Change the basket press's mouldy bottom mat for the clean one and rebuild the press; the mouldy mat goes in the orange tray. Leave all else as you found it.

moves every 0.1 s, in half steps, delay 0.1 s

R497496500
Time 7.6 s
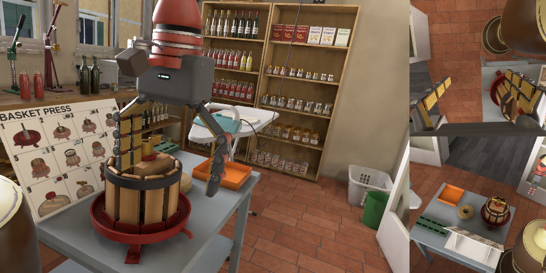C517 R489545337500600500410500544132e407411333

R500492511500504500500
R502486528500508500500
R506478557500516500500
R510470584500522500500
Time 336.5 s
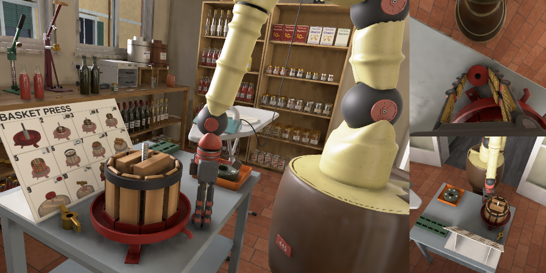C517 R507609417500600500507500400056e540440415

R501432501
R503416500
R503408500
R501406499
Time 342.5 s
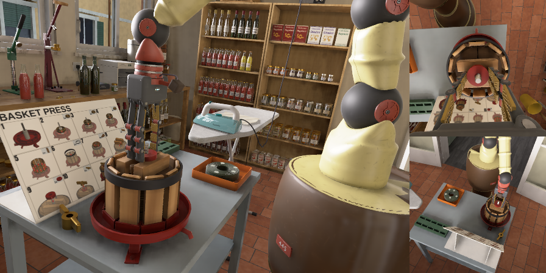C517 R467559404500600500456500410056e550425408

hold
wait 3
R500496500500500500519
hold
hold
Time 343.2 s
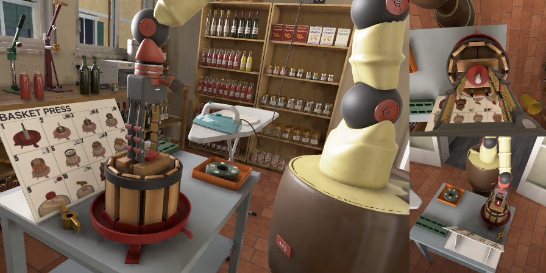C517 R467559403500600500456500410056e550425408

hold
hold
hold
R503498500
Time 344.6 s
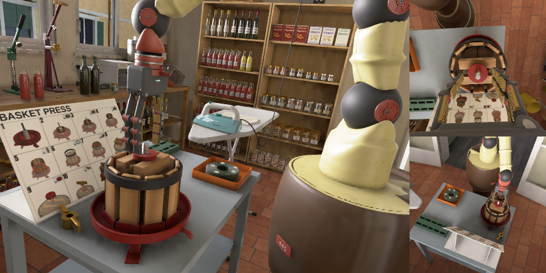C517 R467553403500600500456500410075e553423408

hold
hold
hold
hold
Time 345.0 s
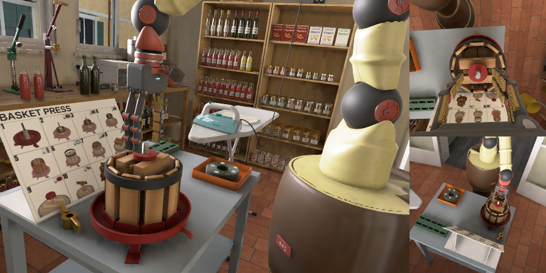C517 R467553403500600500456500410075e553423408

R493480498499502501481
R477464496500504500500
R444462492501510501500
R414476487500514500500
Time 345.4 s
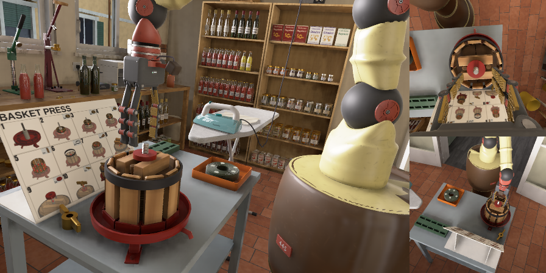C517 R462548403500600500453500412072e551423408

R389492483500518500500
R380504483500520500500
R380518483500522503500
R386532483500520503500
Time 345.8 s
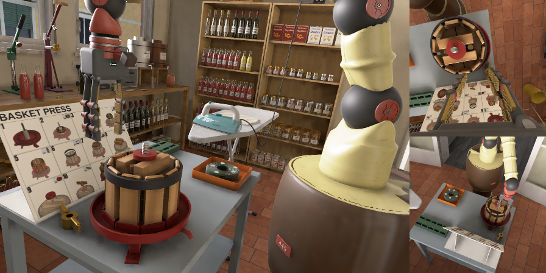C517 R437549399501600500441501419056e533434406

R407556485500516503500
R434578490500512503500
R468584495
R492580497
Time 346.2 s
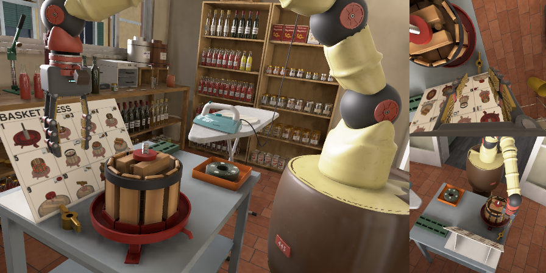C517 R422565397501600500434501425056e518448404

R504574499
R506576500
R503576500
R501578499
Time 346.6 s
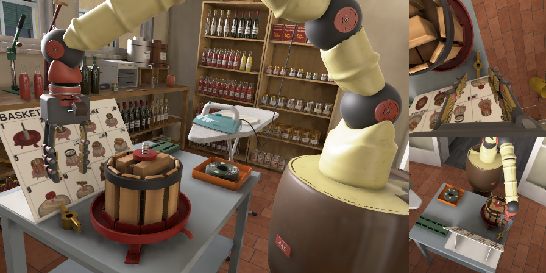C517 R422579397500600500434500425056e513456404

R501574499
R503570500
R503556500
R503538500
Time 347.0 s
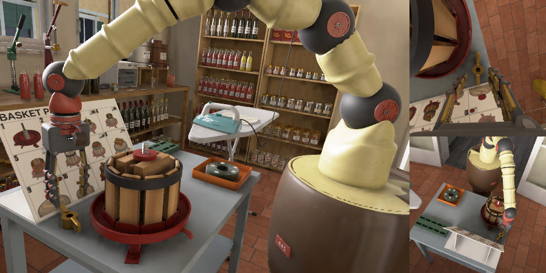C517 R422594397500600500434500424056e509463403

R501518499
R504506499
hold
hold
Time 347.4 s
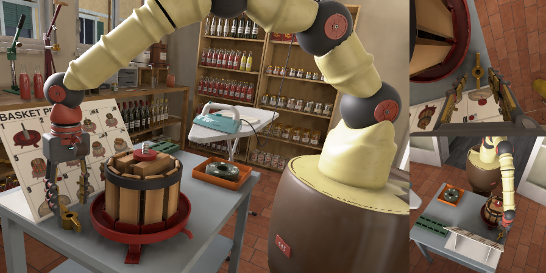C517 R422597397500600500434500424056e508465403

hold
R501518499500502500500
R503540497
R503552497500502500500
R500542497
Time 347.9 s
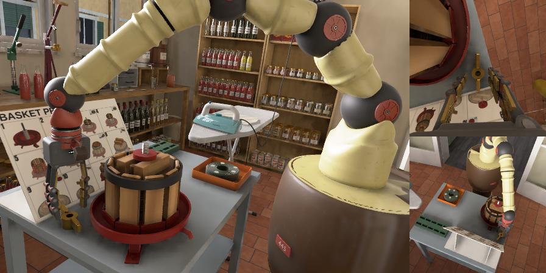C517 R422603396500600500434500425056e506469403

R503522500
R504504499
hold
hold
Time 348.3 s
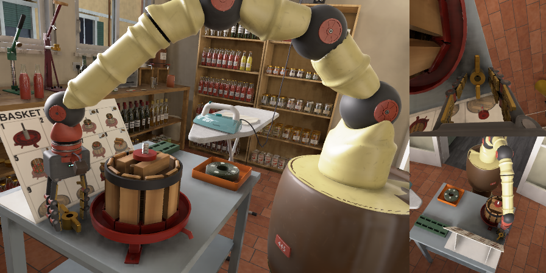C517 R422607396500600500433500425056e505471403

hold
hold
hold
R501496499
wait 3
R503496500500500500460
R503496500500500500460
R501496499500500500460
hold
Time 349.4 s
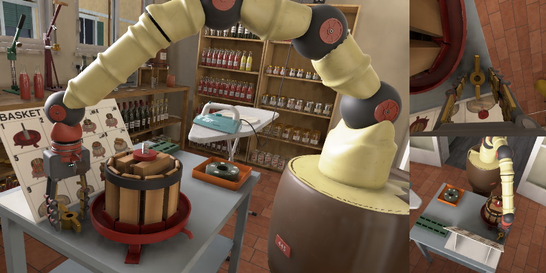C517 R422607396500600500433500425056e505471403

hold
R503498500500500500460
R503496500500500500460
R503496500500500500460
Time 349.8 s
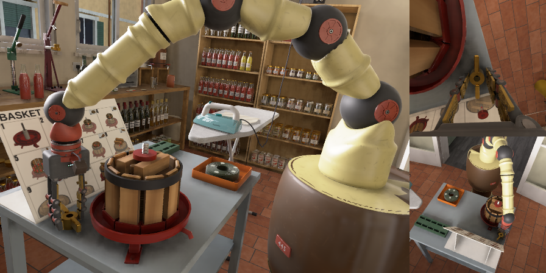C517 R422607396500600500433500425036e505472403

hold
hold
hold
hold
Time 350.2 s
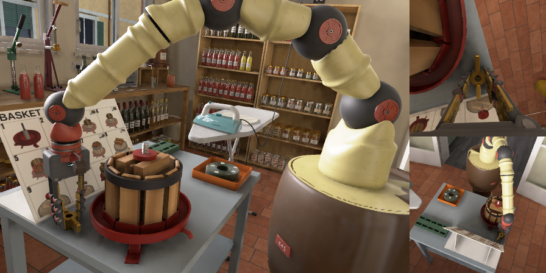C517 R422607396500600500433500425036e505472403

R501480499
R501462499
R501438499
R503420500
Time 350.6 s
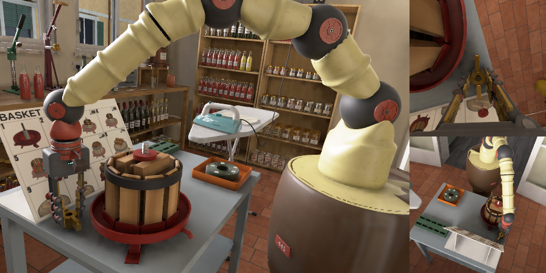C517 R422604396500600500434500425035e506468403

R503410500
R503408500
R508398500500496500500
R511382500500488500500
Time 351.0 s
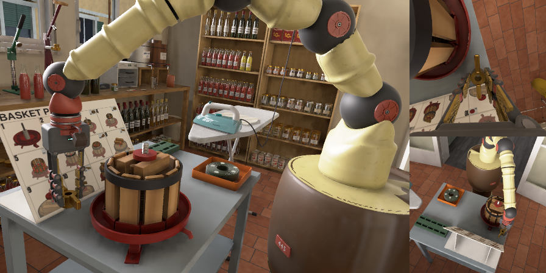C517 R422587396500600500434500425035e512458404

R524368502500474500500
R539368504501458499500
R555378506501440499500
R565392508501426499500
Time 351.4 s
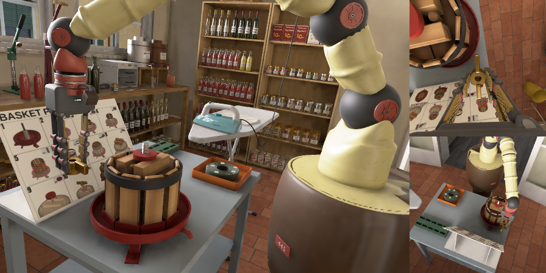C517 R428562397499600500451500413035e524442405

R570412511500418497500
R573428511500416497500
R573444511500416497500
R573452511501416499500
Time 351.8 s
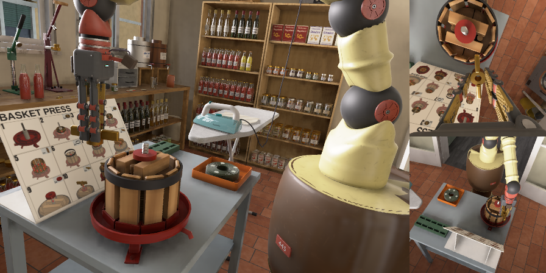C517 R441546399499600500506500400035e539430406

R573460511501416499500
R573466511500414500500
R572474510500416497500
R570486511500418497500
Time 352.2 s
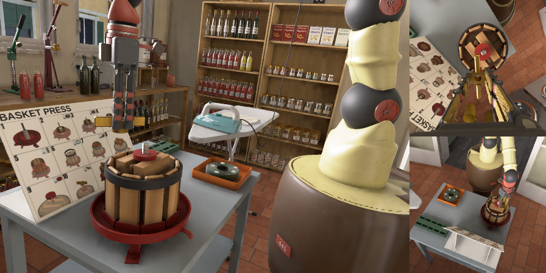C517 R457539402499600500566500425035e552422407

R560510509501430499500
R545532507500446500500
R525534504501470499500
R510524502
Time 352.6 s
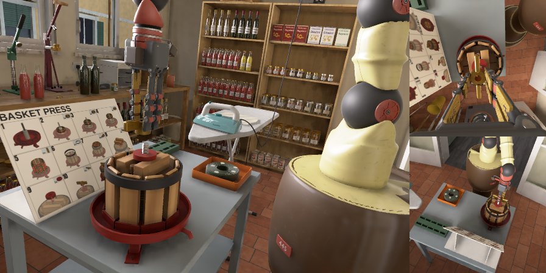C517 R467544403500600500590500456035e557420408

R503508500
R503500500
hold
hold
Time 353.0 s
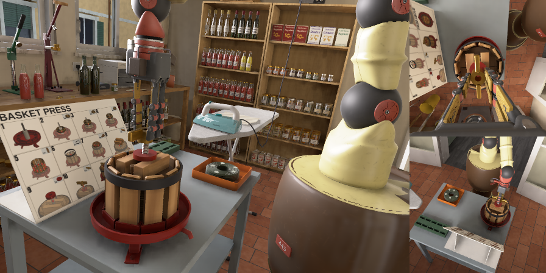C517 R467546403500600500590500456035e556421408

hold
hold
hold
hold
R504496499499502501500
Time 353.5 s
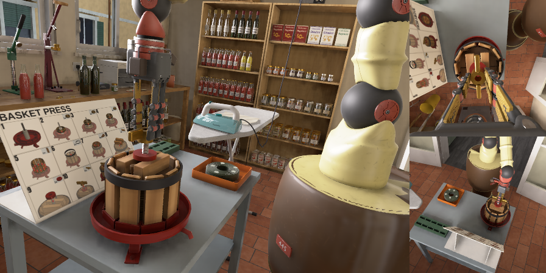C517 R467546403500600500590500456035e556421408

R504498499
R503502500
R503504500
R503506500
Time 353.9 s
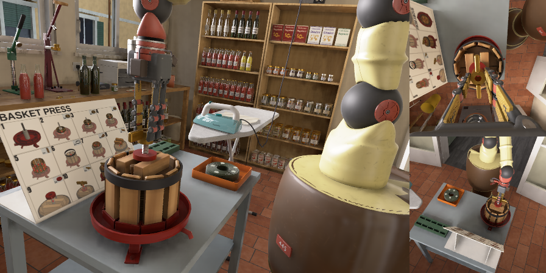C517 R467547403500600500589500455035e556421408

R503506500
R503506500
R503492500
hold
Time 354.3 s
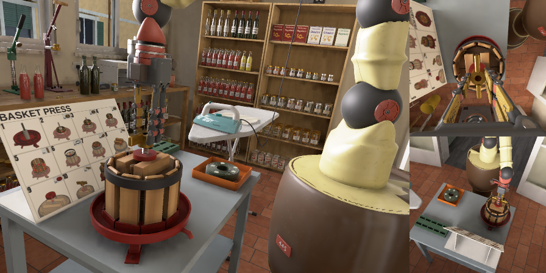C517 R467549403500600500589500455035e555422408

hold
hold
hold
hold
R501488499
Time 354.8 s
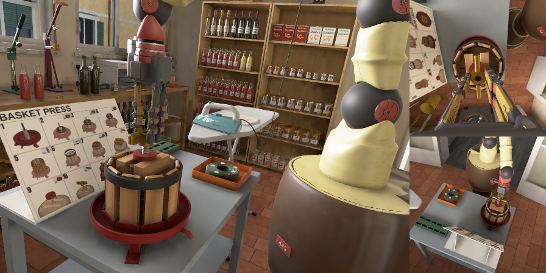C517 R467548403500600500589500455035e556421408

R503482500
R503482500
R503488500
hold
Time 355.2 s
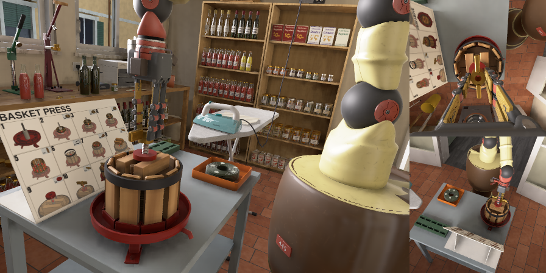C517 R467546403499600500589500455035e557421408

hold
hold
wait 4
R503496500500502500500
R504498502
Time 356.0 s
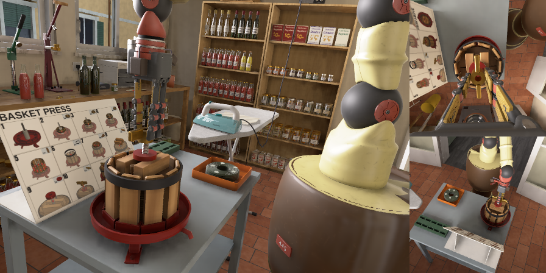C517 R467546403500600500589500455035e557421408

R504500502
R504502502
R503504500
R503506500
